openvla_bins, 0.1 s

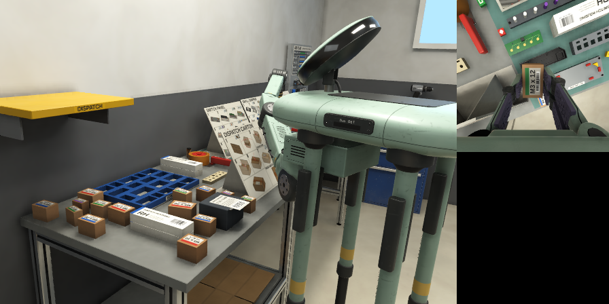R 210 -134 1809, -11 90 42, 78 -18 59, 35. Base. Camera 553, 4 -96 -26

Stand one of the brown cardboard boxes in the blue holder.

111 122 122 128 136 130 58 128 128 128
